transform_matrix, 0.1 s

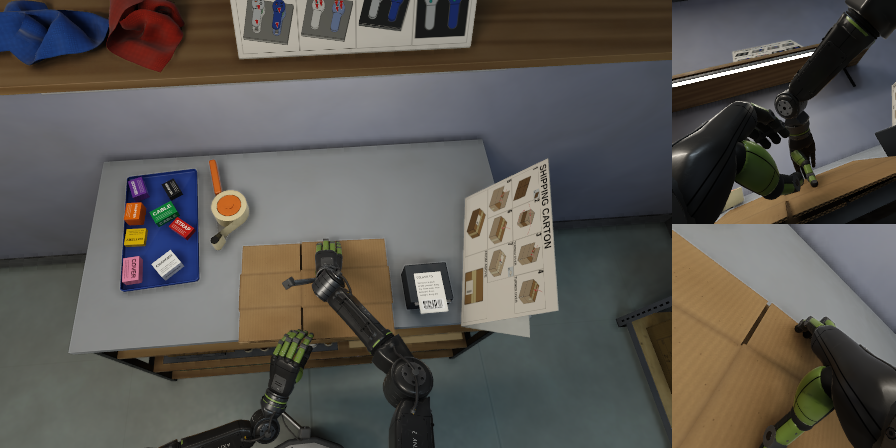R 686 -128 8, 0 -1 -100, 100 -5 0, 96, tips 15 -36 107, 21 130 107, 3 131 107, -12 131 104, -31 125 83. L 468 -72 87, 78 -54 -30, -34 3 -94, 49, tips 15 -15 125, 21 -80 126, 4 -79 125, -12 -78 122, -28 -81 109. Base. Camera 244 -113 1237, 44 -5 -90, -9 -100 1
right matrix: 0.054 0.999 -0.005 0.686 0.998 -0.054 -0.012 -0.128 -0.012 -0.004 -1.000 0.008; gripper: 0.096; thumb: 0.015 -0.036 0.107; index: 0.021 0.130 0.107; middle: 0.003 0.131 0.107; ring: -0.012 0.131 0.104; little: -0.031 0.125 0.083
left matrix: -0.520 -0.338 0.785 0.468 -0.839 0.029 -0.544 -0.072 0.161 -0.941 -0.298 0.087; gripper: 0.049; thumb: 0.015 -0.015 0.125; index: 0.021 -0.080 0.126; middle: 0.004 -0.079 0.125; ring: -0.012 -0.078 0.122; little: -0.028 -0.081 0.109
base: 0.000 0.000 0.000

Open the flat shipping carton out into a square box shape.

right matrix: 0.055 0.998 -0.019 0.684 0.998 -0.056 -0.014 -0.130 -0.015 -0.018 -1.000 -0.001; middle: 0.004 0.130 0.108
left matrix: -0.520 -0.340 0.784 0.467 -0.838 0.021 -0.546 -0.079 0.169 -0.940 -0.295 0.084; gripper: 0.038; thumb: 0.016 -0.030 0.123; index: 0.021 -0.072 0.125; middle: 0.004 -0.076 0.124
